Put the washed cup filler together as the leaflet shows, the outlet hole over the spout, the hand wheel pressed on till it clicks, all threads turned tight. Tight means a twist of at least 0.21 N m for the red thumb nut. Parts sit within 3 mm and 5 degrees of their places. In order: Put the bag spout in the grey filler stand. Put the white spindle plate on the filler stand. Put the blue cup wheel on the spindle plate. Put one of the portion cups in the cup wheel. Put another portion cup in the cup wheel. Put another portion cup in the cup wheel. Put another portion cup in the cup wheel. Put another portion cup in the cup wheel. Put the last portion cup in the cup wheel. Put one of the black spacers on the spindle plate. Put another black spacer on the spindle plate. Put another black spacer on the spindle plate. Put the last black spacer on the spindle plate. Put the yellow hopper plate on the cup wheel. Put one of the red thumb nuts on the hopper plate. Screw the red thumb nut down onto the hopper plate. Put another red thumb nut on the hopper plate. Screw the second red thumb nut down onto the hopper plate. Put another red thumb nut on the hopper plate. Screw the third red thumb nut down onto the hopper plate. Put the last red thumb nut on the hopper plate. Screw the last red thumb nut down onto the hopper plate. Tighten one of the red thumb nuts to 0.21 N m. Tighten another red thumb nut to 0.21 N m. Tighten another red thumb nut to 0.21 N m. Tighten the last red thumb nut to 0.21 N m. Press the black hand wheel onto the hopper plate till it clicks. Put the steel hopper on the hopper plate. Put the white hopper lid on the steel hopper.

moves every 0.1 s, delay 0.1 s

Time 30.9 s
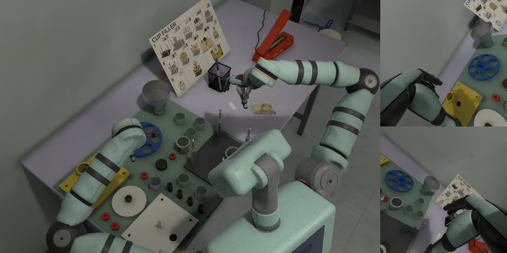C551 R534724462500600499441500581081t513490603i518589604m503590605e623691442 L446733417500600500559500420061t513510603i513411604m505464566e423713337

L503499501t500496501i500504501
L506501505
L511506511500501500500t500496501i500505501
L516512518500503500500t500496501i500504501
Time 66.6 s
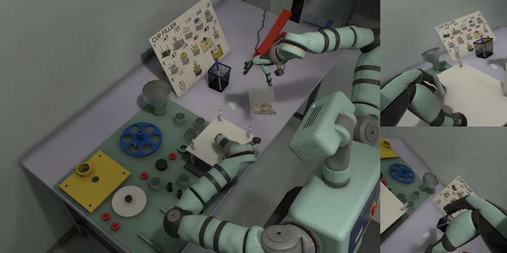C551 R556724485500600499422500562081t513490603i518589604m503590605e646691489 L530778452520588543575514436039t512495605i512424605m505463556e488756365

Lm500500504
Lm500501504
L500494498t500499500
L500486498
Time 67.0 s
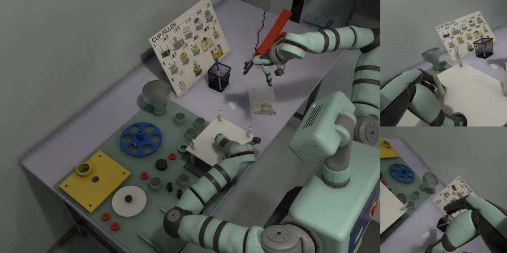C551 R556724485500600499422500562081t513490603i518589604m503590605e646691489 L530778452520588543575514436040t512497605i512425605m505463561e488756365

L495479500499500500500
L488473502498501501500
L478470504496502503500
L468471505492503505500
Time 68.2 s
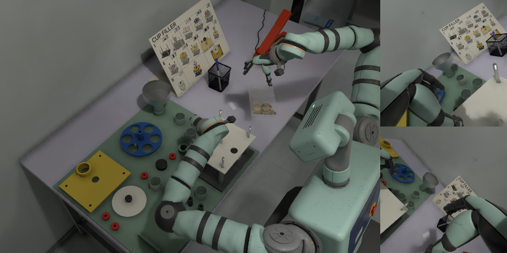C551 R556724485500600499422500562081t513490603i518589604m503590605e646691489 L507760457514595528570510429039t512496605i512425605m505464562e484739363

hold
B504500500
B515500500
B529500499
B539500499
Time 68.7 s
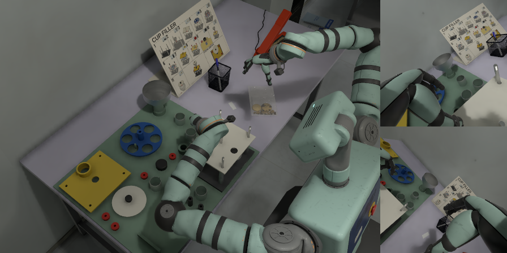C551 R555724486499600500422500562081t513490603i518589604m503590605e644691491 L506759458514595528570511429039t512496605i512425605m505464562e481739365

B543500500
B540500500
B529500499
B514500499
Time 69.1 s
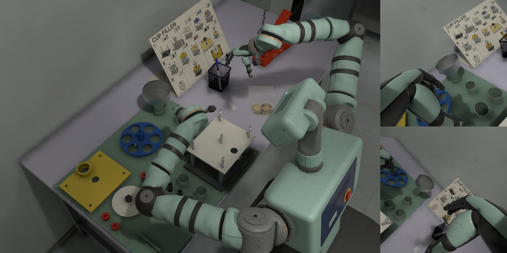C551 R539725499500600499422501562081t513490603i518589604m503590605e631691501 L490761471515595527570509429039t512496605i512425605m505464562e468740376

hold
hold
hold
hold
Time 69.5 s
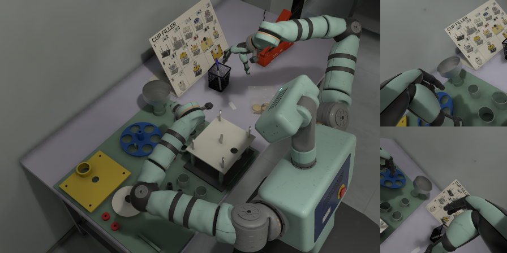C551 R539724499499600500422500563081t513490603i518589604m503590605e629691503 L489759471514595528569511429039t512496605i512425605m505464562e465739378

hold
hold
hold
L497497498i500501500
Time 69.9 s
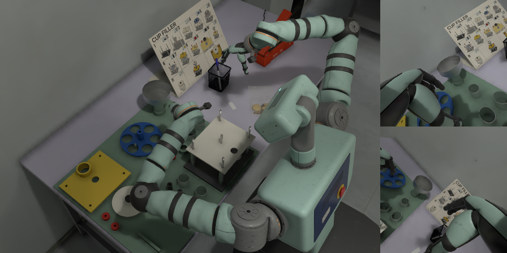C551 R537725501500600499422501563081t513490603i518589604m503590605e628691504 L488761472515595528570510429039t512496605i512425605m505464562e465739378

L490498500t500496500i500504500
L480503503499500500500
L472508505498501501500t500496500i500504500
R500499499 L466512506495502503500t500496500i500504500
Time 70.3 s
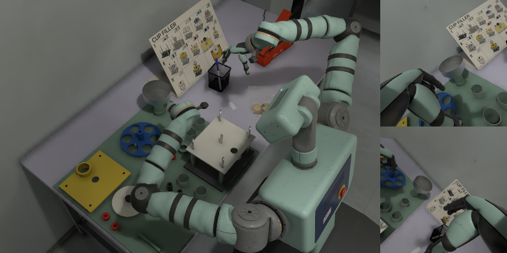C551 R538724500500600499422500563081t513490603i518589604m503590605e628691503 L484761473515595527569510429035t512494605i512428605m505464562e465740377

L462515506492503505500i500504500
L461518507491504506500t500497500i500504500
L461520507491505507500t500497500i500503500
L461522507491505507500t501491499i501509499m500500498
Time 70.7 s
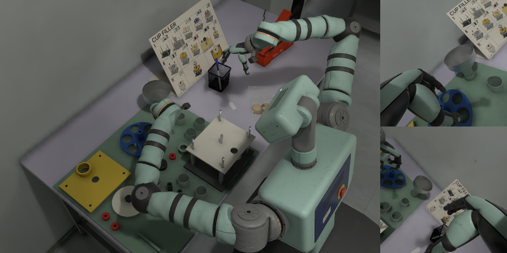C551 R538725500500600499422500563081t513490603i518589604m503590605e628691504 L467768476510598516565506425029t512490605i512432605m505464562e466742379

L463524506491504506500t500499500i500502500m500499500
L469524505493503505500t500501500i500498500
L475523504495502505500m500500501
L484519502
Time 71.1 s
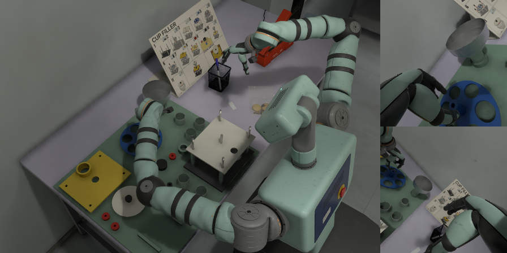C551 R538725500500600499422500563081t513490603i518589604m503590605e628691504 L451779479503600502560500420024t513486604i513436605m505463562e469744385

L492514500
L498507499
L500501499
hold
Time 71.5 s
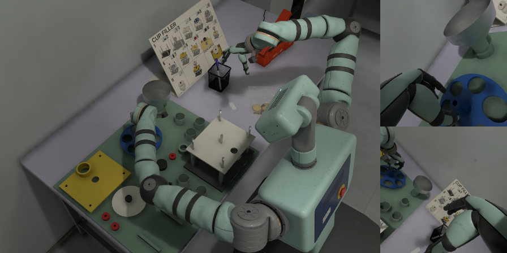C551 R538725500500600499422500563081t513490603i518589604m503590605e628691503 L446786480500600500559500420027t512488604i513434605m505463562e470746387

hold
L500502499
L500507500
L501510500
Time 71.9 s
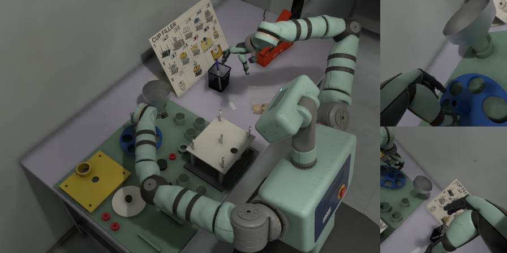C551 R538725500500600499422500563081t513490603i518589604m503590605e628691503 L446787480500600500559500420027t512488604i513434605m505463562e471747387

L501510499
L500508498
L500507498
L501506498
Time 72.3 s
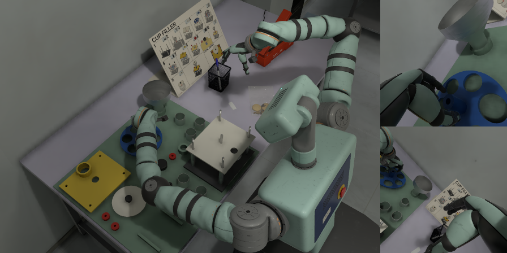C551 R538725500500600499422500563081t513490603i518589604m503590605e628691504 L446792481500600500559500420027t512488604i513434605m505464562e471749388

L501505499
hold
hold
L501499498
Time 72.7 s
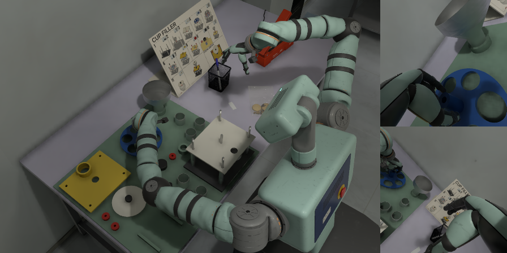C551 R538725500500600499422500563081t513490603i518589604m503590605e628691504 L446794481500600500559500420027t512488604i513434605m505464562e472750388

hold
Lt500496500i500503500
Lt500494500i500505500
Li500505500
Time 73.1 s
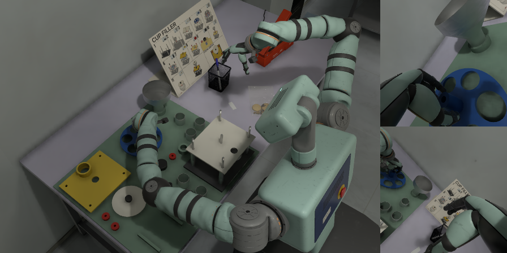C551 R538725500500600499422500563081t513490603i518589604m503590605e628691504 L446794481500600500559500420025t513487604i513435605m505464562e472750388

Lt500495500i500505500
Lt500496500i500505500
Lt500496500i500505500
Lt500496500i500505500
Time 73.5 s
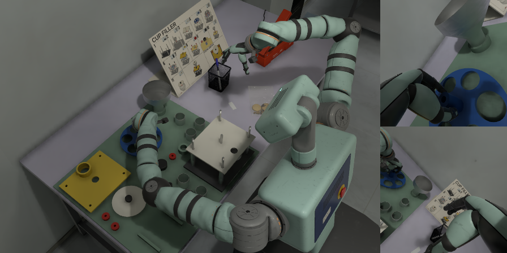C551 R538725500500600499422500563081t513490603i518589604m503590605e628691504 L446794481500600500559500420016t513481605i513441605m505464562e472750388

Lt500496500i500505500
Lt500496500i500503500
Lt500500499i500502500
Lt500493498i501508498m500500499
Lt501487496i502515495m500500497
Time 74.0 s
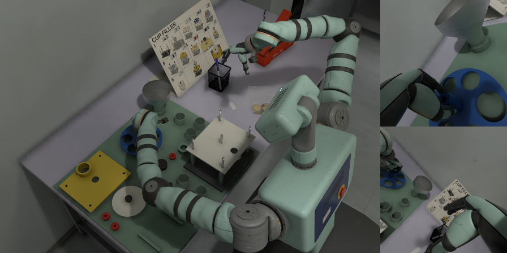C551 R538725500500600499422500563081t513490603i518589604m503590605e628691504 L446794481500600500559500420012t513478605i513443606m505464562e472750388

L500497499t502481495i503520493
L500491499t502482494i503518493m500500497
L501483498t502481494m500500497
L502472498i503518494
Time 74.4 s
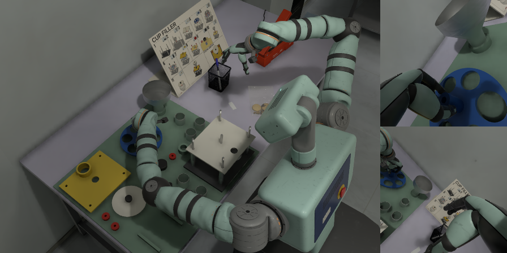C551 R537725500500600499422500563081t513490603i518589604m503590605e628691504 L446793481500600500559500420010t513477604i513446605m505463559e472750388

L504462497500501500500m500500497
L510455496500503500500
L516451494500505500500e494477497
L524453492500508499500t502482494m500500498e494477494
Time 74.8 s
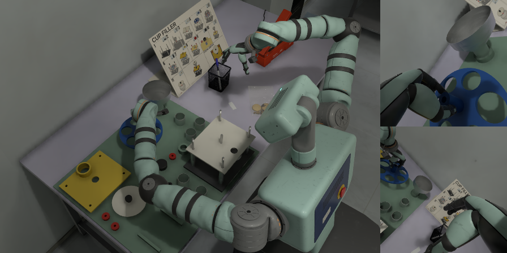C551 R538725500500600499422500563081t513490603i518589604m503590605e628691503 L448779480499600500558501418009t513476604i513446605m505463556e470743387

L530457490499510499500
L534460488499511500500
L538464487500512500500m500499499
L542469487500512499500
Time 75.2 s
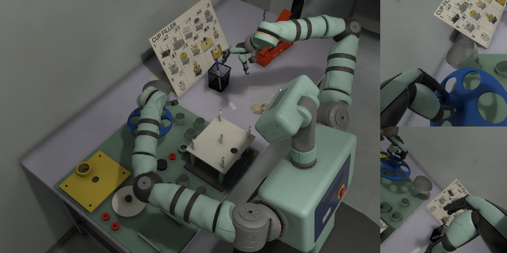C551 R538725500500600499422500563081t513490603i518589604m503590605e628691503 L460760476499600500546501411009t513476604i513446605m505463554e467734383

L544472486499511499500
L545475485499511499500
L546478485500511499500
L548482485500511499500
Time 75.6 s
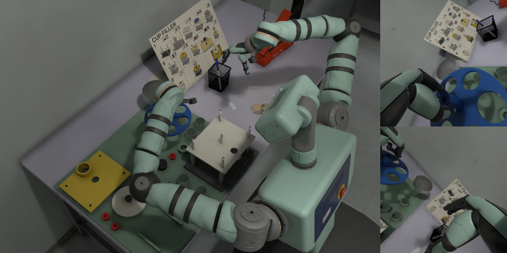C551 R538725500500600499422500563081t513490603i518589604m503590605e628691504 L479749470499600500530501405010t513476604i513446605m505462553e466728380

L549485484499512499500
L550488484499512499500
L550491484499511499500
L550496484500511499500
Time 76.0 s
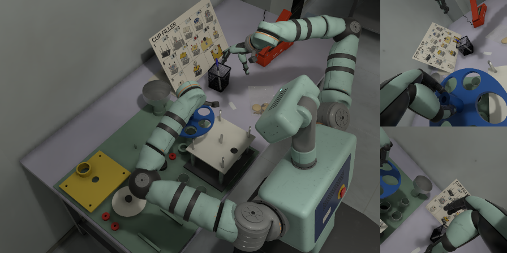C551 R538725500500600499422500563081t513490603i518589604m503590605e628691504 L500743464499600500513501401010t513476604i513446605m505462553e466723380

L549502484500511499500
L543509486499508499500e505506513
L534515489499504499500e505509513
L521516493500502499500e502509507
